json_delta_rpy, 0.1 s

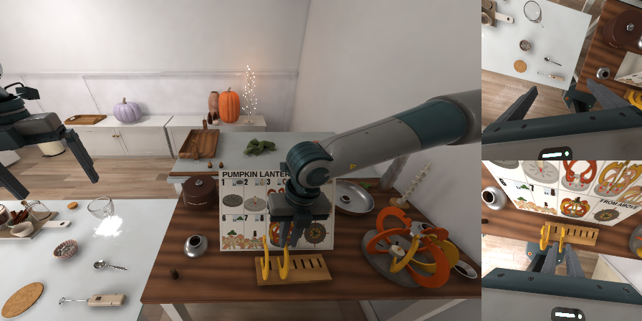R 413 -100 189, 0 0 -100, 12 -99 0, 19. L 419 473 351, 0 0 -100, 48 -88 0, 128. Base. Camera 143 9 636, 82 6 -56, 8 -100 0

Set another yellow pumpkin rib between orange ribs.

{"right": {"position": {"x": 0.0, "y": -0.3, "z": -10.1}}}
